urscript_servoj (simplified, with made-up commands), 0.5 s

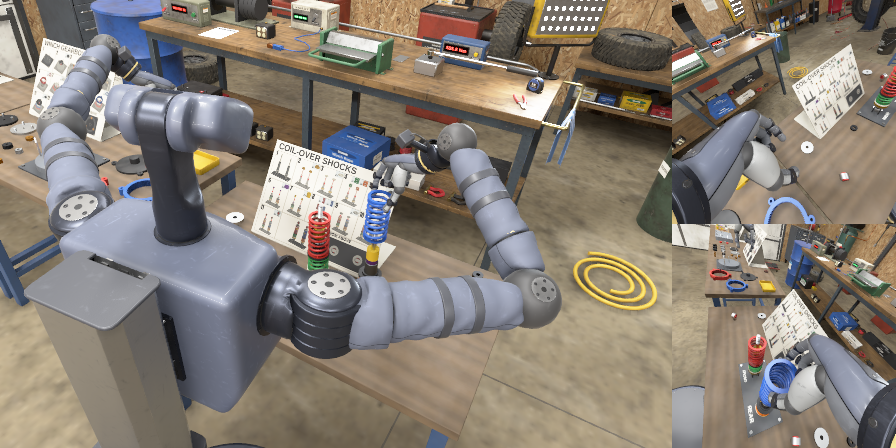R joints 83 60 -58 106 111 -77 11, 469 -180 1123, -26 26 -93, 70 71 0, 32, tips 15 15 124, 15 79 125, 6 45 63, -10 43 56, -22 42 51. L joints 102 57 -83 37 122 -94 -35, 581 481 1122, -20 -34 -92, -87 50 1, 28, tips 15 -17 124, 15 -77 125, 6 -43 74, -10 -40 66, -21 -39 59. Torso joints 670. Base. Camera -372 -400 1687, 75 29 -60, 39 -92 5
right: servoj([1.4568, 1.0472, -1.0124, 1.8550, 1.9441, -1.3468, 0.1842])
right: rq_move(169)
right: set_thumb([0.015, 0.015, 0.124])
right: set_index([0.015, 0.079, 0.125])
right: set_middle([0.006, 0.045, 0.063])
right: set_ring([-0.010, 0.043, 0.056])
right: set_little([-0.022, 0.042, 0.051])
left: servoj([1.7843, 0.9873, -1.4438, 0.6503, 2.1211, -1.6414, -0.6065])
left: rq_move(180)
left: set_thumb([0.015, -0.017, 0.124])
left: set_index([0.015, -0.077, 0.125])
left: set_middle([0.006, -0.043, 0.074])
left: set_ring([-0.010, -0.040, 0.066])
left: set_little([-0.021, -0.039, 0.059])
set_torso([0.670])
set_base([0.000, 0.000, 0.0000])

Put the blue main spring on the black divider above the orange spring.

right: servoj([1.2531, 1.1041, -1.0553, 1.9318, 1.8495, -1.1700, 0.0974])
right: rq_move(209)
right: set_thumb([0.016, 0.030, 0.122])
right: set_index([0.016, 0.064, 0.123])
left: servoj([1.7841, 0.9896, -1.4436, 0.6530, 2.1214, -1.6407, -0.6061])
left: rq_move(179)
left: set_thumb([0.015, -0.016, 0.124])
left: set_middle([0.006, -0.044, 0.073])
set_base([0.000, 0.000, -0.0003])
